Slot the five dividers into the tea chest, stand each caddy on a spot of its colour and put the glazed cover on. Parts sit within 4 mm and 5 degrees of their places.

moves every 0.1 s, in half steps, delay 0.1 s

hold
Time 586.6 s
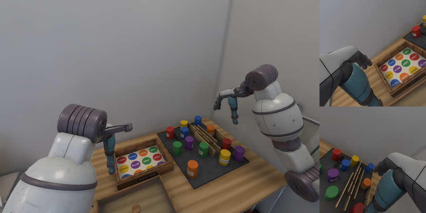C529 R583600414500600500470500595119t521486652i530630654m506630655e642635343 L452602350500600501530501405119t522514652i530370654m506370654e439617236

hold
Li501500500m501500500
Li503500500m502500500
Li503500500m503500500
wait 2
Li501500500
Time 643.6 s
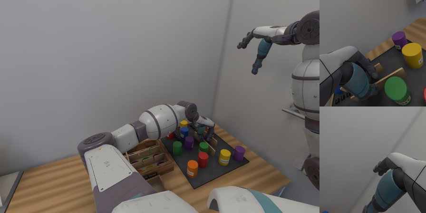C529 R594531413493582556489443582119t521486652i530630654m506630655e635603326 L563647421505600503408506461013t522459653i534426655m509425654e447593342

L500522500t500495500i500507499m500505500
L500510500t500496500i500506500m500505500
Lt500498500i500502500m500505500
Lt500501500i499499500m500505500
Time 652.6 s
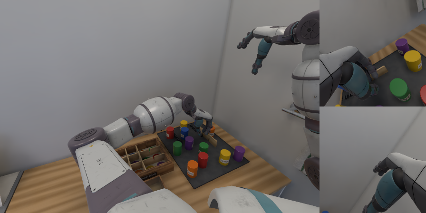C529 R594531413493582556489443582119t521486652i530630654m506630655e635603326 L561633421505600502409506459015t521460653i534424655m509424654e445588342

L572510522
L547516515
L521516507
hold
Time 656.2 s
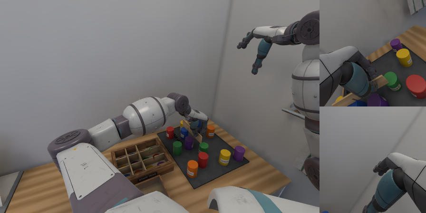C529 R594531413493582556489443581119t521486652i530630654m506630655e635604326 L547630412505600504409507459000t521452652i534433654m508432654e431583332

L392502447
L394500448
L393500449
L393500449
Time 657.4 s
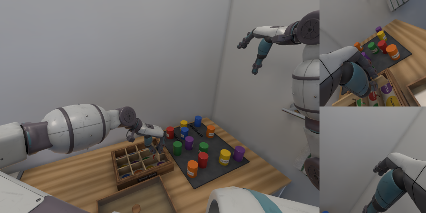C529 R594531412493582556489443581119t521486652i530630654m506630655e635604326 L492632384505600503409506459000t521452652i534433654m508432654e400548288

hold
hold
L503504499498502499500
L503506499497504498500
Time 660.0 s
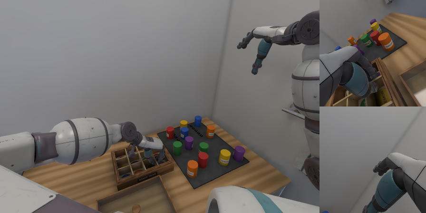C529 R594531413493582556489443582119t521486652i530630654m506630655e635604326 L492649383505600505409506460003t521455653i534431654m509431654e401552291

L500504500t500503500i500497500m500497500
Lt500505500i500495500m499495500
Li500496500m500496500
Li500497500m500497500
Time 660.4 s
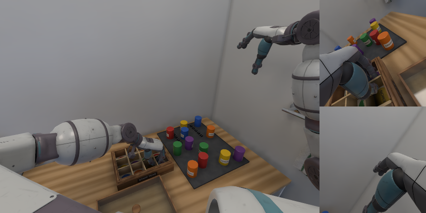C529 R594531413493582556489443581119t521486652i530630654m506630655e635603326 L492650383505600505409506460011t521458652i534427654m508427654e401553291

L500498500t500501501i500498500
L500482500
L502460501t500502500i500497500m501497500
L511444513t501505500i500494500m501494500
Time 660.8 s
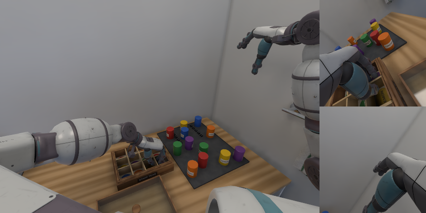C529 R594531413493582556489443582119t521486652i530630654m506630655e635604326 L492648383505600505409507460015t521460653i534425654m508425654e401552291

L524442527497498501500t501509500i500491500m500491500
L543454554497496501500t500510500i500490500m500490500
L559470574497494501500t500511500i500489500m500489500
L570486587499494502500t500511500i500489500m500489500e539572579
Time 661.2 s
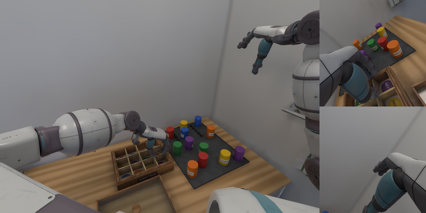C529 R594531412493582557489443581119t521486652i530630654m506630655e635603326 L497637390504600504409506458035t521470653i534414654m509414654e402554293

L575494592499494502500t500509500i500492500m500492500
L578496594502492501500
L581498593502492501500
L574500589501492503500
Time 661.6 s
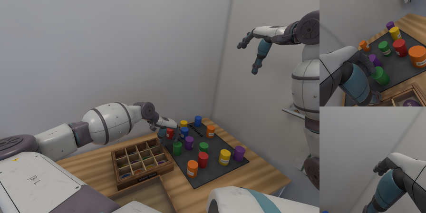C529 R594531413493582556489443582119t521486652i530630654m506630655e635603326 L511636408504600503411505454055t521480653i534404654m509404654e411569310

L576500590499494502500
L574502589501494503500
L574500589502494501500e581534577
L574500589502492501500e583526574
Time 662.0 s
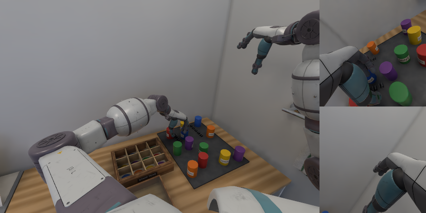C529 R594531413493582556489443582119t521486652i530630654m506630655e635603326 L526636426502600502413503450056t521480653i534404654m509404654e426580327

L574500589502492501500e586520571
L574502589501492503500
L574500589502494501500
L576500590502494501500
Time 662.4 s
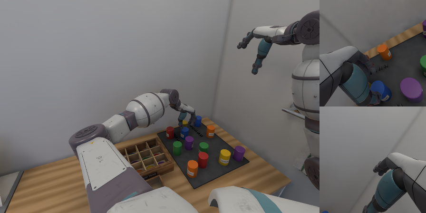C529 R594531412493582556489443582119t521486652i530630654m506630655e635603326 L540635445502600501416502446056t521480653i534404654m509404654e443585342

L574500589502494501500
L574500589501492503500e610494557
L570502587501492503500e614486554
L564502579502494501500
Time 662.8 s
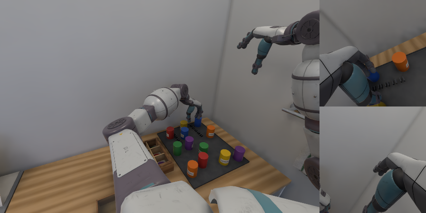C529 R594531413493582556489443582119t521486652i530630654m506630655e635603326 L555635462501600500419501442056t521480653i534404654m509404654e465586355

L553504566503496502500
L538506546503496502500
L524506532
L510508515
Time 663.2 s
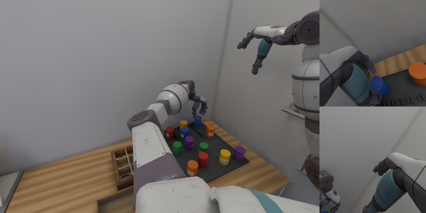C529 R594531413493582556489443582119t521486652i530630654m506630655e635603326 L565635475500600500420501440056t521480653i534404654m509404654e485584363

L502504505
hold
hold
hold
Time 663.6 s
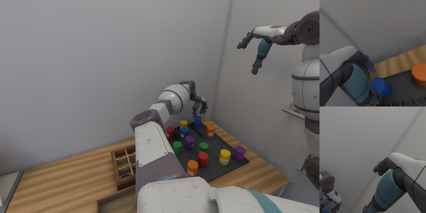C529 R594531413493582556489443581119t521486652i530630654m506630655e635604326 L565636476500600501420501439056t521480653i534404654m509404654e488584364

L502518501500498500500
L501536503t500497500i500501500m500501500
L500544500t500494500i500505500m500505500
L500534500
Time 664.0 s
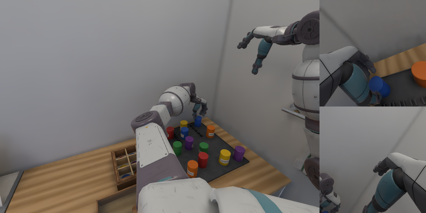C529 R594531412493582556489443581119t521486652i530630654m506630655e635604326 L565640476500600501421501439053t521479653i534405654m509405654e489585363

L500520500t500496500i500504500m500505500
L500508500t500497500i500504500m500505500
L500502500t500502500i500504500m500499500
Lt500501500i500499500m500501500
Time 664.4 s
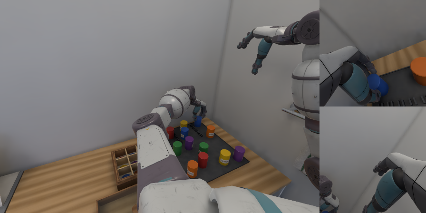C529 R594531412493582556489443581119t521486652i530630654m506630655e635604326 L566644476500600501421501439044t521475653i534410654m509410655e490587363

Lt501494499i500501500m500503499
Lt501487498i499505499m500507498
Lt501483497i499508499m500508498
hold
L500498500t501484497i499508499m499509498
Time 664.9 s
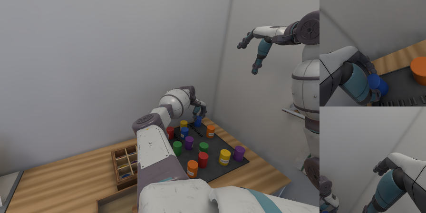C529 R594531413493582556489443582119t521486652i530630654m506630655e635604326 L565644476500600501421501439042t522473653i533411654m509411654e490587363

L500488500
L500468500
L500442500m500508498e488472505
L500418500e488460509
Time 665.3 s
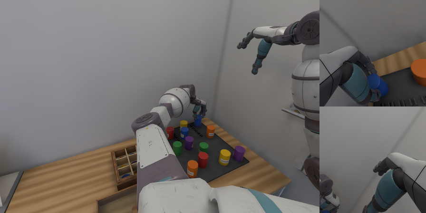C529 R594531413493582556489443582119t521486652i530630654m506630655e635604326 L565641476500600501421501439041t522473653i533412655m508411654e489587363

L491416491e473462503
L477430476498496499500
L453456458498494499500
L433476440498490499500
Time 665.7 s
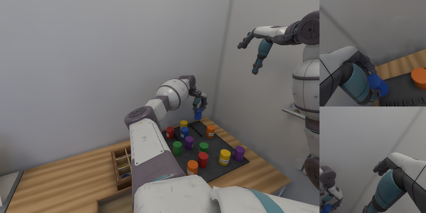C529 R594531413493582556489443581119t521486652i530630654m506630655e635604326 L563626473500600501422501437042t522473653i533412655m509411654e483580363

L418492425498490499500
L415500418498488499500e374502443
L415500418498490499500e382494441
L416500416498488499500e386490434
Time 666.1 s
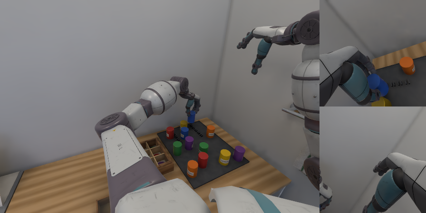C529 R594531413493582556489443581119t521486652i530630654m506630655e635604326 L547624458500600502427502432042t522473653i533412655m509411654e460581354

L416500416498488499500e394488432
L415502418498488499500e399484427
L415502418497490501500e406480427
L415502418497490501500t500484497e409474422
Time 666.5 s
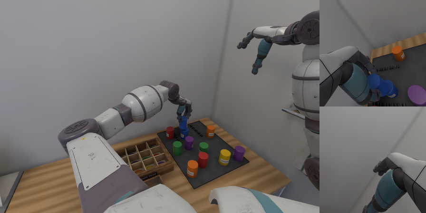C529 R594531413493582556489443581119t521486652i530630654m506630655e635604326 L531624442501600502433502426042t522473653i533412655m509411654e439578340

L415502418497488501500
L414500420498488499500
L415500418498488499500
L413500417498490499500
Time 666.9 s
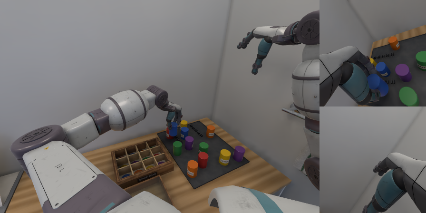C529 R594531413493582556489443582119t521486652i530630654m506630655e635604326 L515624425500600502439502421041t521473653i533412655m509411654e421572324

L415500418498488499500
L415500418498488499500
L415500418497488501500
L415498418497490501500
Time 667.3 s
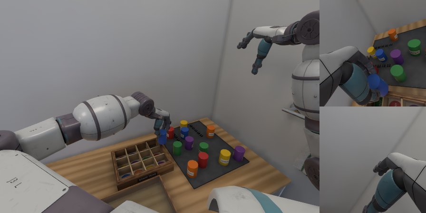C529 R594531413493582556489443581119t521486652i530630654m506630655e635604326 L498624408500600502445502416041t521473653i533412655m509411654e407562305

L415500418497490501500
L416500421498488499500e464428395
L417500419498488499500
L417498419498488499500
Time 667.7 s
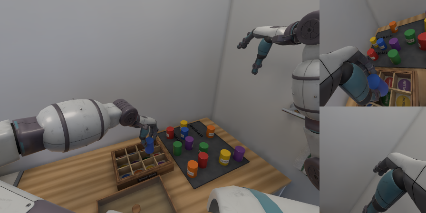C529 R594531413493582556489443581119t521486652i530630654m506630655e635604326 L481624392500600502452502412041t521473653i533412655m509411654e399547284

L415500418497488501500
L419500420497488501500
L424500428500490500500
L435504436500492500500e504452420
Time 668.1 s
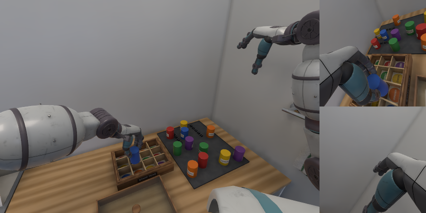C529 R594531412493582556489443581119t521486652i530630654m506630655e635604326 L465624376500600501459501409041t521473653i533412655m509411654e397532264

L449510451498494499500e504468443
L469516469497496501500
L484516487
hold
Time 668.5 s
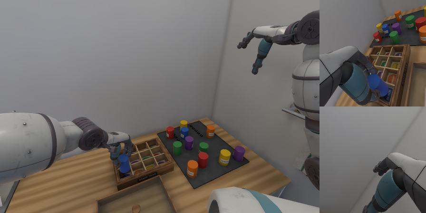C529 R594531412493582556489443581119t521486652i530630654m506630655e635604326 L456626367500600501463501407041t521473653i533412655m509411654e398524251

hold
hold
L498500499
L498502499
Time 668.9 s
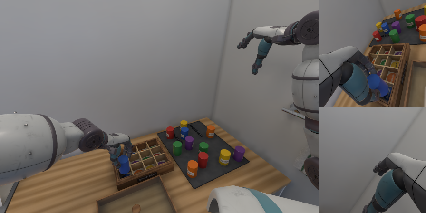C529 R594531413493582556489443582119t521486652i530630654m506630655e635604326 L456627367500600501463501407041t521473653i533412655m509411654e398524251

L498516499501500498500
L498532499503500499500
L498550499
L498558499t500488498i500505499m500506498
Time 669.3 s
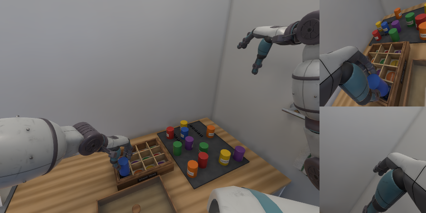C529 R594531412493582556489443582119t521486652i530630654m506630655e635604326 L456631366500600502463502407041t521473653i533412655m509411654e398525252

L500554500t500496500i500502500m500502500
L500542500t500501500i500499500m500499500
L503528499
L500518500i500499500m500499500
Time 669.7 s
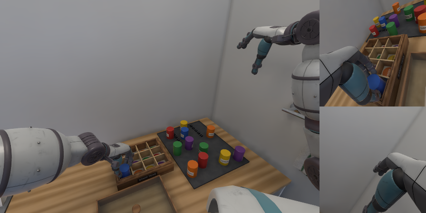C529 R594531413493582556489443582119t521486652i530630654m506630655e635604326 L456641367500600502463502407045t521475653i534411655m509410655e397528256

L500510500t500501500i500499500m500499500
L500504500t500503500i500497500m500497500
Lt500506500i500494500m500494500
Lt501504500m500496500
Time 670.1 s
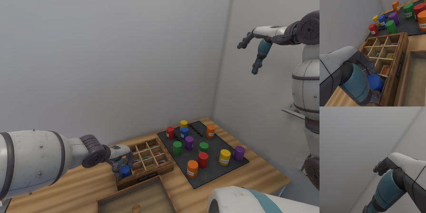C529 R594531413493582556489443581119t521486652i530630654m506630655e635603326 L456643366500600502463502407049t521477653i534408655m509407655e397530257

Lt501501500
L500488500
L500470500e502492485
L503458504t500501500m500499500
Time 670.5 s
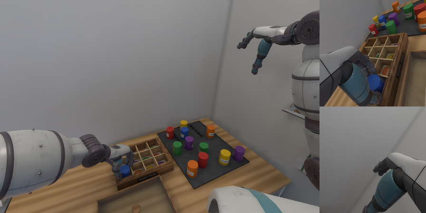C529 R594531413493582556489443582119t521486652i530630654m506630655e635604326 L456642367500600502463502407055t521480653i534404655m509404655e397529257

L509456512t500501500
L526466531500502500500
L546480553500506500500
L565494573500508500500
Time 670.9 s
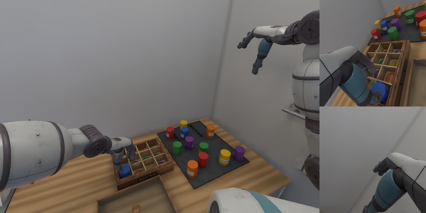C529 R594530412493582557489443581119t521486652i530630654m506630655e635604327 L459634370500600502462502407056t521480653i534404655m509404655e397528256

L572498584500508500500
L578500587500508500500
L575500588500508500500
L576500586500508500500
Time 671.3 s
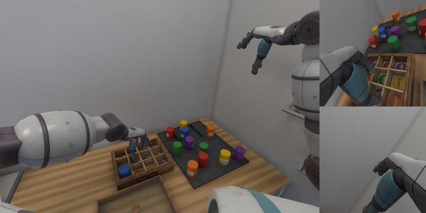C529 R594531413493582556489443582119t521486652i530630654m506630655e635604327 L473633387500600501457501410056t521480653i534404655m509403655e397539273

L576500586500508500500
L578500587503508499500
L578500587503508499500
L578500587502508501500e546564594
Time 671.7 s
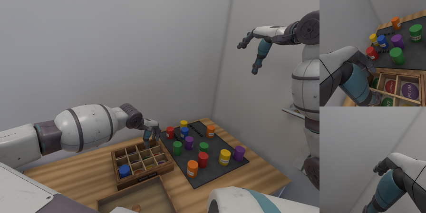C529 R594531413493582556489443582119t521486652i530630654m506630655e635604327 L488633404501600501452501412056t521480653i534404655m509403655e402554293

L576500586502508501500e551554593
L577498589502508501500
L576502586502508501500
L576500586502508501500
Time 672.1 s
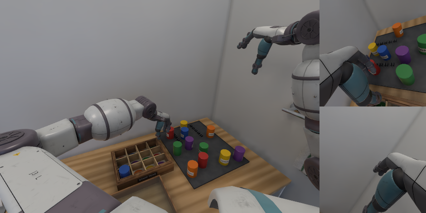C529 R594531412493582556489443582119t521486652i530630654m506630655e635604326 L503633422500600501447501415056t521480653i534404655m509403655e412566312

L576500586502508501500
L576498586501506498500
L576500586503506499500e581526580
L574500585502508501500
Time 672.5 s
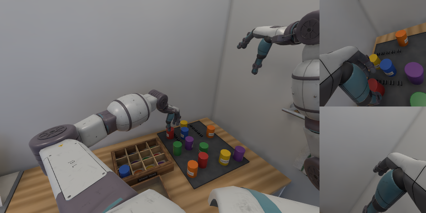C529 R594531413493582556489443582119t521486652i530630654m506630655e635603326 L518633439501600500443501418056t521480653i534404655m509403655e427575329

L574500585502508501500
L569502577502508501500
L560506570
L542510551503504499500
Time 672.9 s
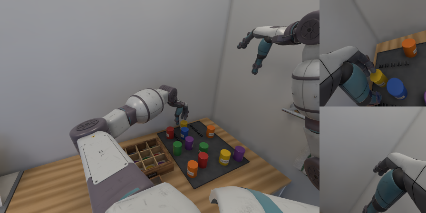C529 R594531413493582556489443582119t521486652i530630654m506630655e635603326 L532633456501600500438501421056t521480653i534404655m509403655e444580344

L526518531
L510516515502502501500
hold
hold
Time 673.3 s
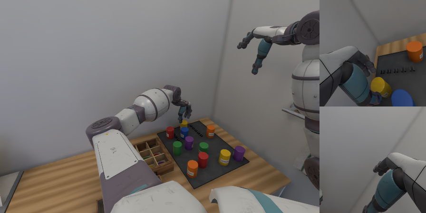C529 R594531413493582556489443582119t521486652i530630654m506630655e635604326 L537636462500600500437501422056t521480653i534404655m509403655e454582350

hold
hold
L503520499
L504536500t500498500i500502500m500502500
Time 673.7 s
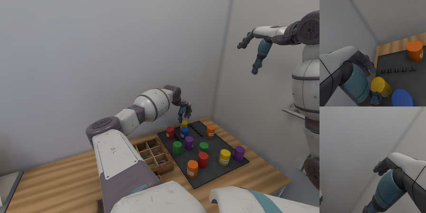C529 R594531412493582556489443581119t521486652i530630654m506630655e635604326 L537636462500600501437501422056t521480653i534404655m509403655e454582350

L504544500t500495500i500506500m500506500e504510497
L502532501
L500520500t500496500i500506500m500506500
L498510499t500496500i500506500m500506500
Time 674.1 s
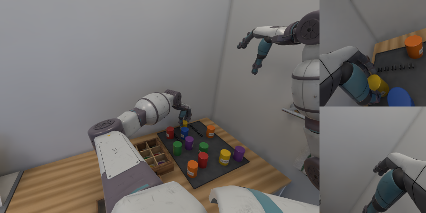C529 R594531413493582556489443582119t521486652i530630654m506630655e635603326 L538643462500600501437501422047t521476653i534410655m509409655e455584350

Lt500501500i500506500m500501500
L498502499t500497499i500502499m500502499
Lt501489498i499503498m500504498
Lt501483497i499506498m500507497
